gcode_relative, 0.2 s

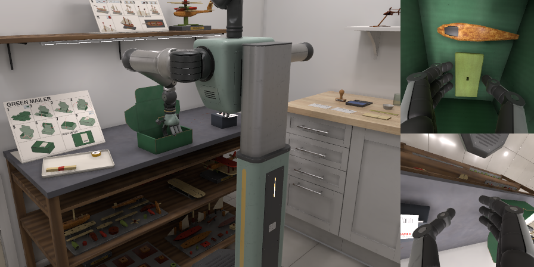R 380 -306 936, 18 33 -93, -38 89 25, 46, tips 0 -33 145, 23 31 147, 0 31 147, -23 31 147. L 500 -10 821, 0 0 -100, 100 4 0, 56, tips 0 38 145, 23 -36 146, 0 -36 146, -23 -36 146. Base. Camera -913 1050 1423, 71 -64 -31, -67 -74 -1

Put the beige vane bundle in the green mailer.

T1 G91 G1 X0.0 Y0.0 Z0.0 A0.0 B0.0 C0.0 S45.7
T2 G91 G1 X0.0 Y0.8 Z19.1 A0.0 B0.0 C0.0 S56.4
